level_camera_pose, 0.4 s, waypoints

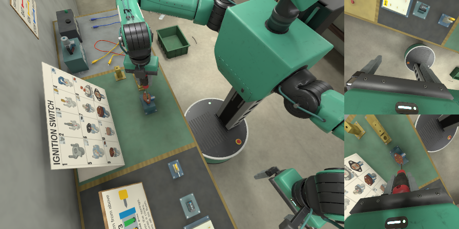R -91 545 408, -1 100 0, 100 1 -8, 32. L 296 510 2, 0 100 0, -49 0 87, 110. Base. Camera 765, 3 90 44, 100 -3 0
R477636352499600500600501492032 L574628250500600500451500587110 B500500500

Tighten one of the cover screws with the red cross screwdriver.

R477639352500600500589500454007
